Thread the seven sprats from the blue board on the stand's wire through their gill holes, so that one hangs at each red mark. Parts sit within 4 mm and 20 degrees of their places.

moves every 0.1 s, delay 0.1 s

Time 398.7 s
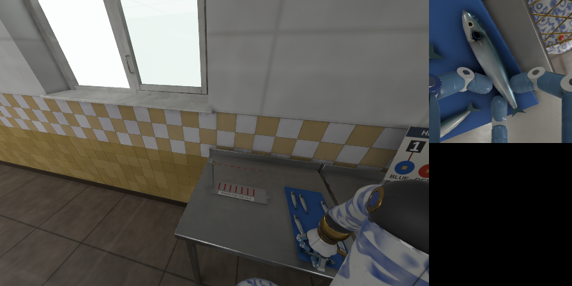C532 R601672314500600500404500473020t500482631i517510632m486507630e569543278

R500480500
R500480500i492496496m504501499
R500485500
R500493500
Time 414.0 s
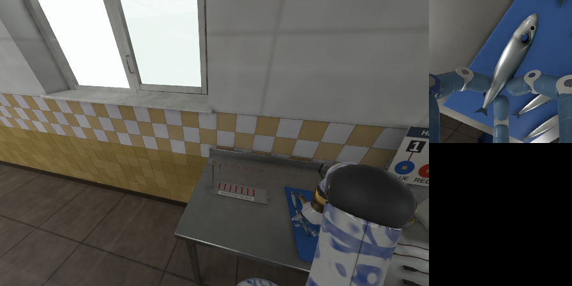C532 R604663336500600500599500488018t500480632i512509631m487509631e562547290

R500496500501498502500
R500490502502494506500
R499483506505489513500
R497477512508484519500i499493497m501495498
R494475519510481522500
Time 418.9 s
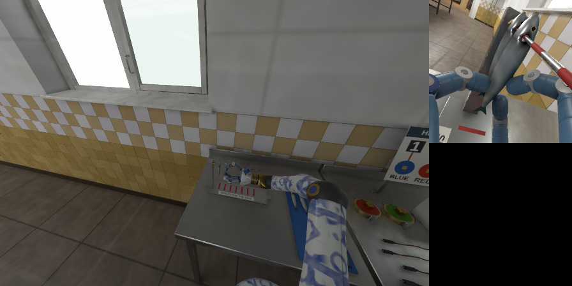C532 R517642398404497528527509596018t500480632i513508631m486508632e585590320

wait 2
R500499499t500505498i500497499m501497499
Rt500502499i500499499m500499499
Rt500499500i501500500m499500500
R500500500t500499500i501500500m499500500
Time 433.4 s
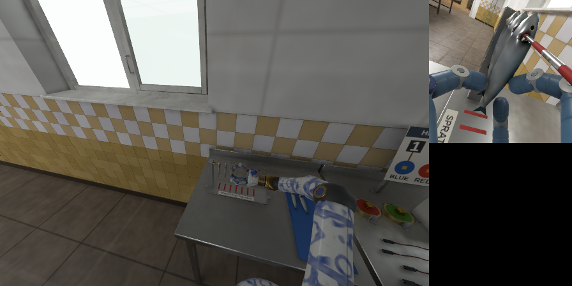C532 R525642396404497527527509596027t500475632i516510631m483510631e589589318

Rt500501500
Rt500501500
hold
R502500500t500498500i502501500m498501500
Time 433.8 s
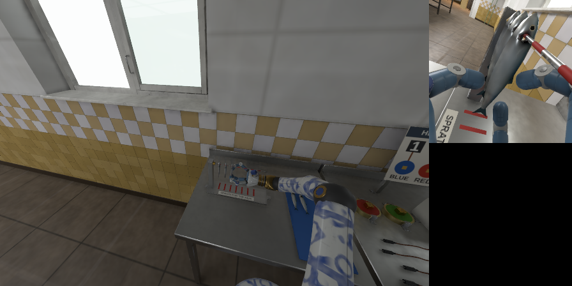C532 R525642396404497527527509596038t500473632i523514632m477513632e589589318

R510500498
R521500495
R533500492e510499493
R541500490
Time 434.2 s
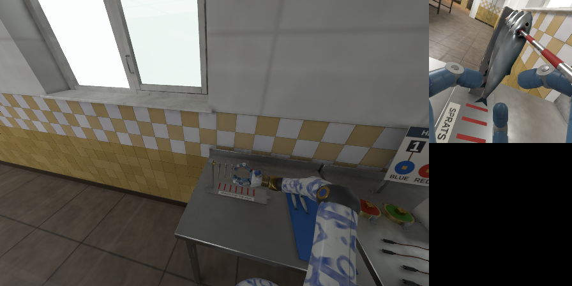C532 R531642395404497528527509596041t500471632i525515632m476514632e591589317

R545500489
R546500489
R545501489
R545501489
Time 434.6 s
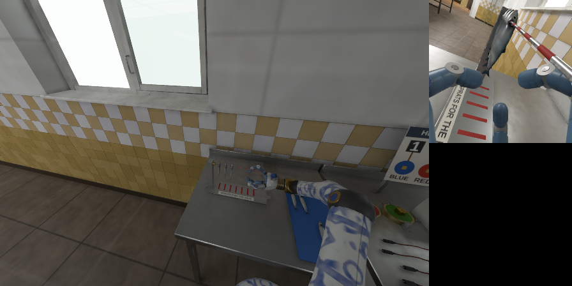C532 R550642390404497528527509596042t500471632i525515632m475514632e597590312

R549500488496500498500
R553500487490500494500
R554498484484501490500
R552498481479502488500
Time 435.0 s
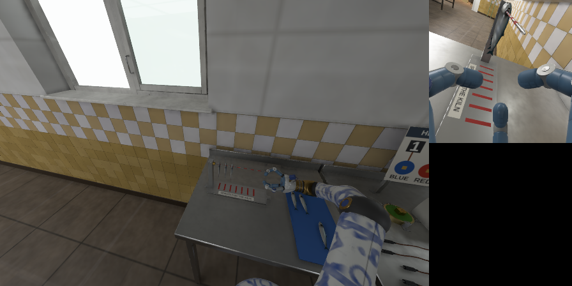C532 R571643385404505528528516594042t500471632i525515632m475514632e603592308

R549498475476503486500
R547499470476504485500
R544499466476506485500
R541500463477507485500
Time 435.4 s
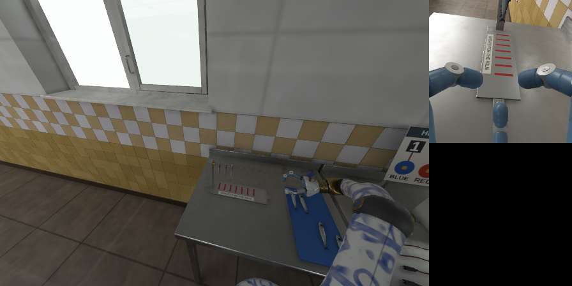C532 R592643374409533527539539583042t500471632i525515632m475514632e604584302

R537501460477508485500
R536502458478510485500e487473488
R534503457478511484500
R531504457479512484500
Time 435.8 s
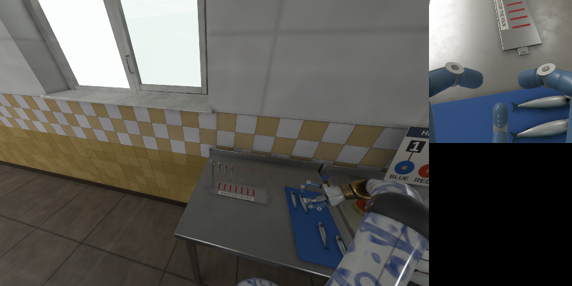C532 R608645357422558524559553561042t500471632i525515632m475514632e601573296

R529505457480513484500
R528506457481514483500
R526507458482515483500
R523508459483515482500
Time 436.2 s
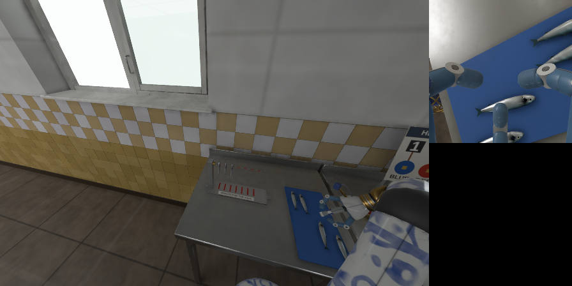C532 R621648339442580518580550533042t500471632i525515632m475514632e595563291

R521510461484516482500
R519512463486517482500
R517514467487518481500
R514516471488519481500
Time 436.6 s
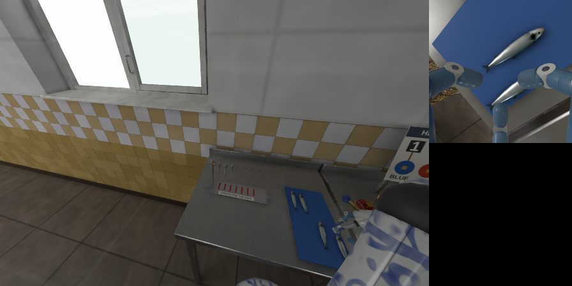C532 R630653322467594511594533502042t500471632i525515632m475514632e587555287

R509518477490519481500
R506519483491517482500
R503517490494513485500
R501513496496509489500
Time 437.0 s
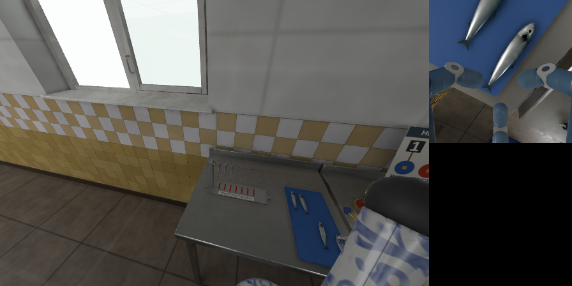C532 R635660313493600502596508475042t500471632i525515632m475514632e578550287

R500508499498505494500
hold
hold
hold
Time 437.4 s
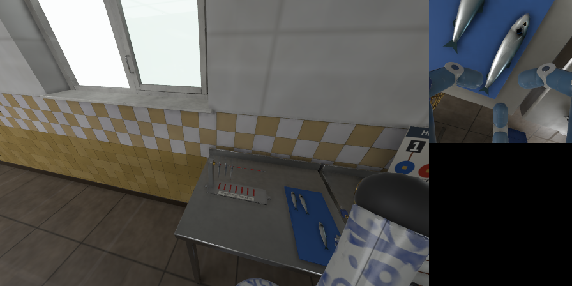C532 R635663312500600500595500469042t500471632i525515632m475514632e575550288

R500510499
R501520499
R501522499
R500518500
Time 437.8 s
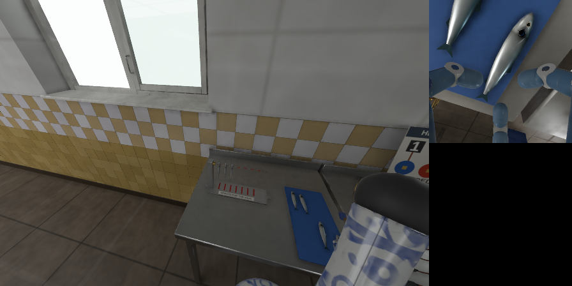C532 R635668312500600500595500469042t500471632i525515632m475514632e577551290

R500513500
R500509500
R500504500
Rm499501501
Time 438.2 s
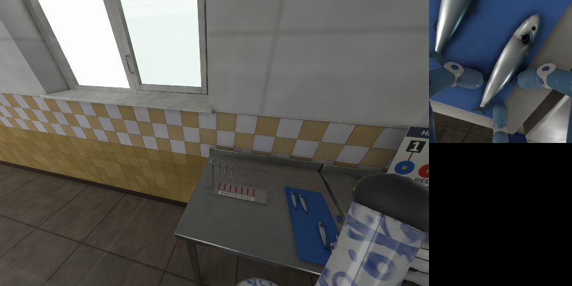C532 R636673312500600500595500469042t500471632i525515632m475514632e580554292

Rt500504501i498499501m501499501
Rt500506501i497498501m503498501
hold
Ri496497500m504498500
Rt500503500i496498500m504498500
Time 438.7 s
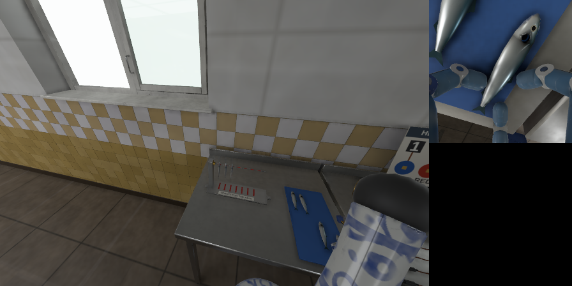C532 R636673312500600500595500469036t500476632i523514632m477513632e580554292

Ri496498500
Ri496498501m503498501
Rt500503501i496498501m503498501
Ri496498500m504498500
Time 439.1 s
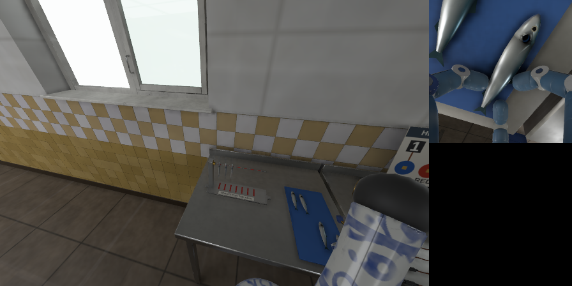C532 R636673312500600500595500469030t500477632i519511632m480511632e580554292

Rt500504500i496498500m504498500
Ri496497500m504498500
Rt500499500i501500500m504498500
Rt500500499i499499499m501499499
Rt500502498i496497497m503498497
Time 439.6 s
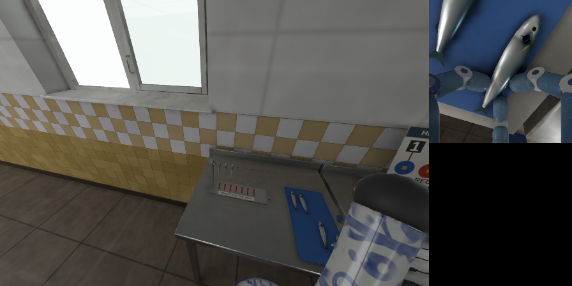C532 R636673312500600500595500469024t500479633i517510633m484510632e580554292

Rt500505498i493496496m505497497
hold
Ri496496498
R501497500t500505499m503497499
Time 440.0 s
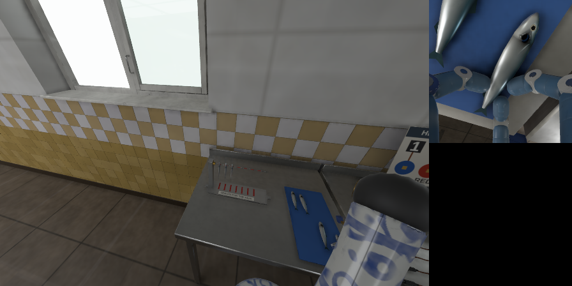C532 R636673312500600500595500469019t500479631i513509630m487509630e580554292

R501493499i498496499m502497499
R500486499t500506498m502496499
R499481500i498495498
R500479500
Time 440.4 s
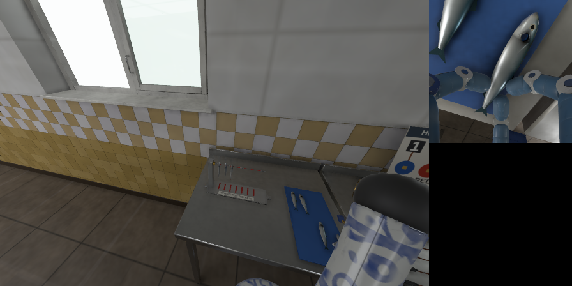C532 R636670312500600500595500469018t500480632i512509631m488508631e578552291

R500481500
R500488500
hold
hold
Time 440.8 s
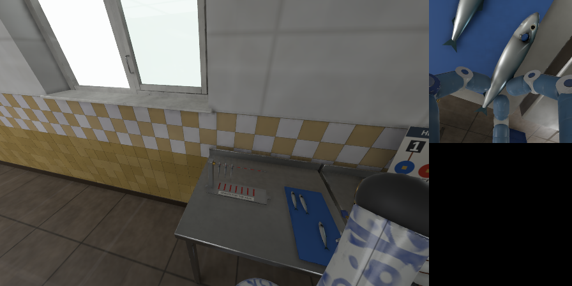C532 R636663312500600500595500469018t500480632i512509631m488508631e575550288

hold
R498491503501495505500
R494481509503490510500t500506497i499494498m501495498
R486475520506484516500
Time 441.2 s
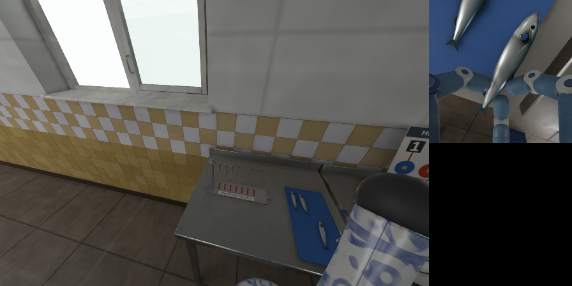C532 R635662312498600501596502471018t500480632i512509631m488508631e576550287

R478474531510479520500
R473476539513477522500
R471480541515477523500
R469485542516478523500
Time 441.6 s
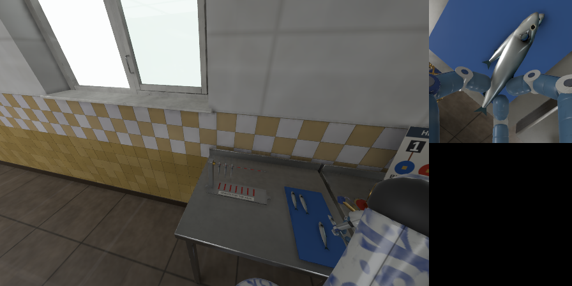C532 R626651324472596509596528500018t500480632i512509631m487508631e581551286

R468488543519478522500
R467489544521480522500
R467490543523481521500
R467492543524483521500
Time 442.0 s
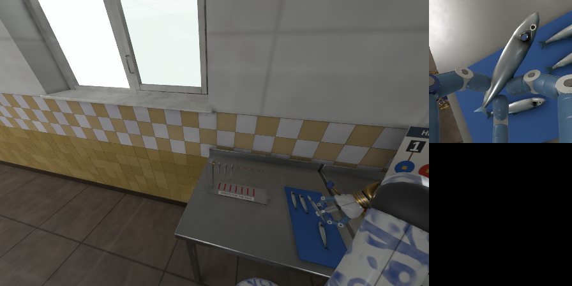C532 R612645342441579517578551537018t500480632i512509631m487508631e589558290

R467494544526485521500
R466495544527487520500i500494499m500495499
R465495543528488520500
R464496543529490519500
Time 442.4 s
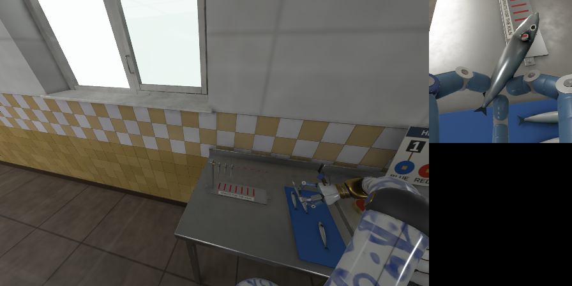C532 R598641360417551523551550570018t500480632i512508631m487508631e598570296

R465497542530493519500
R467499537530496519500
R471500530528498518500
R477501521522499514500
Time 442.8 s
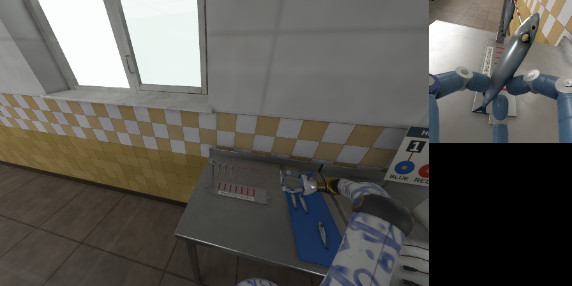C532 R583639377405518526530526592018t500480632i512508632m487507631e604585303

R484501513515500509500
R491501506508501505500
hold
hold
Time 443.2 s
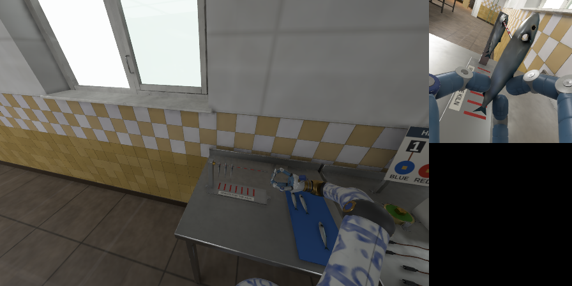C532 R576639383404498527527508596018t500480632i512508632m487507631e605594306

hold
R496506501
R493511502
R490509503
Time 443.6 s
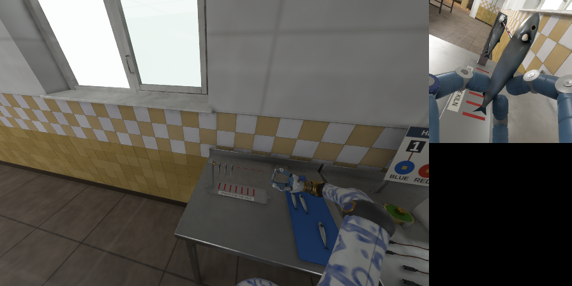C532 R575640384404497528527508596018t500480632i512508632m487507631e605594307

R489503502
R488500502
R487500503
R485499504
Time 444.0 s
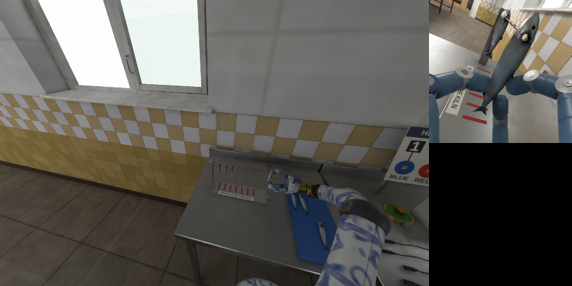C532 R571642385404497528527508596018t500480632i512508632m487507631e604595308

R482499504
R478500505e490493506
R473500506
R463500509
